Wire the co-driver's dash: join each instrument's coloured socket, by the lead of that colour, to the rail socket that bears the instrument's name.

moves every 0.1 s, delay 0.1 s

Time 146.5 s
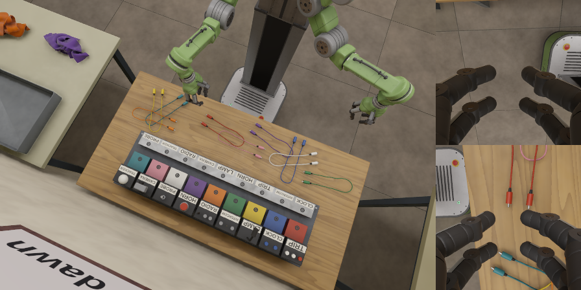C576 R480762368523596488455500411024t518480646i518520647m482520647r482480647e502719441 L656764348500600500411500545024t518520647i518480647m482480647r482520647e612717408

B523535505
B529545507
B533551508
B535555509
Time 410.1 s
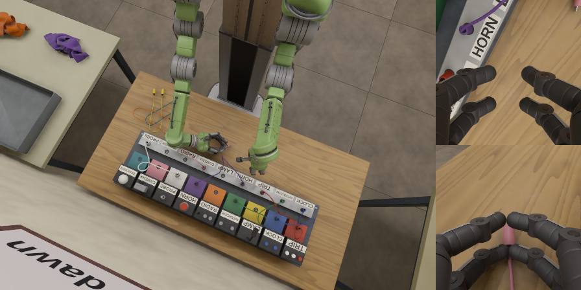C576 R507803324588547500500500400000t518491643i518506642m482507642r482493642e465736390 L540770295500600500492500600024t518520647i518480646m482480646r482520647e558720369

Ri500506502m500506502
Rr500498501
hold
hold
R500498501
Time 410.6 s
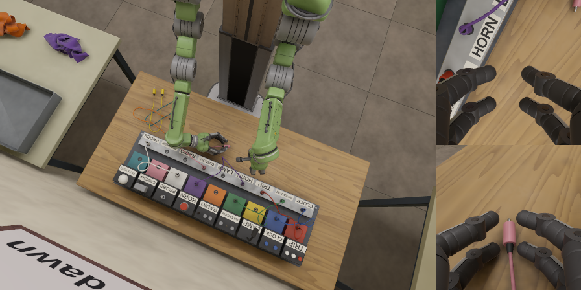C576 R507804324588547500500500400016t518484646i518516646m482517646r482483647e465736390 L540770295500600500492500600024t518520647i518480646m482480646r482520647e558720369

hold
hold
hold
R502500501m500499500r500501500
hold
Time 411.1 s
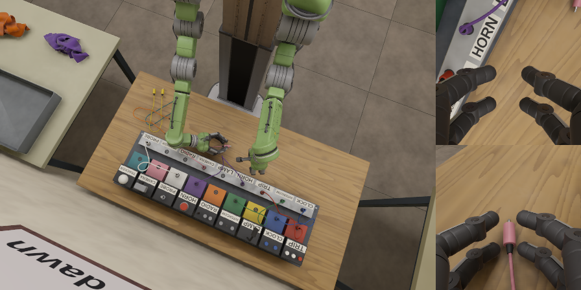C576 R507804324588547500500500400016t518484646i518516646m482517646r482483647e465736390 L540770295500600500492500600024t518520647i518480646m482480646r482520647e558720369

R502501501499499500500
hold
R500501501t500505500i500496500m500496500r500505500
hold
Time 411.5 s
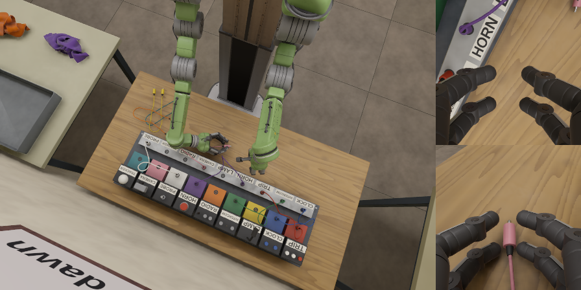C576 R508804324588547500501499400016t518484646i518516646m482516646r482484647e465736389 L540770295500600500492500600024t518520647i518480646m482480646r482520647e558720369

Rt500505500i500495500m500496500
Rt500505500i500495500m500496500r500506499
Rt500505500i500495500m500495500r500506499
Rt500505500i500495500m500495500r500506499
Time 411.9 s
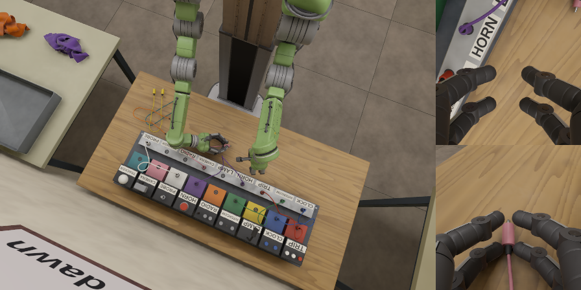C576 R507804324588547500501499400005t518490646i518511646m482512647r482487647e465736389 L540770295500600500492500600024t518520647i518480646m482480646r482520647e558720369

Rt500504500i500495500m500498500r500506500
Rt500502499i500496498m500496498r500505498
Rt500510495i500485492m500484492r500517492
Rt500504497i500493496m500491496r500509495
